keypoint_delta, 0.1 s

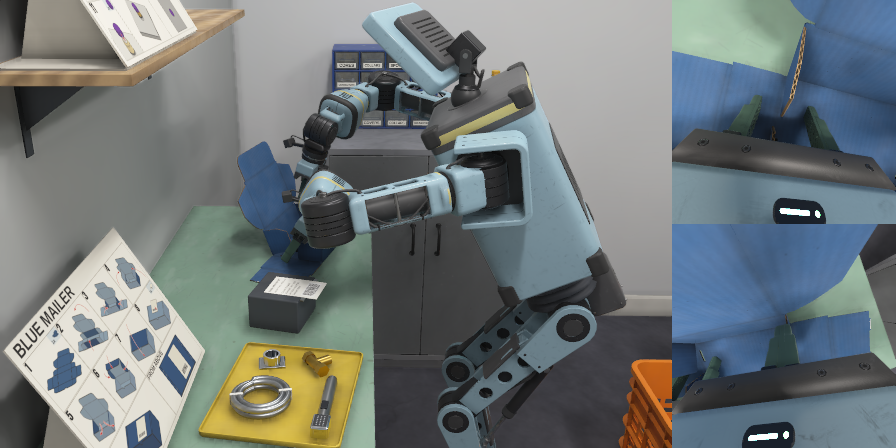R -97 663 1844, -27 96 10, 32 -1 95, 0. L -116 733 1639, -50 85 16, 31 0 95, 60. Base. Camera 751, 0 37 93, 100 0 0

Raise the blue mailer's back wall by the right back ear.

R518510494491498501494498509 L499517501501500501502500492 B500500500
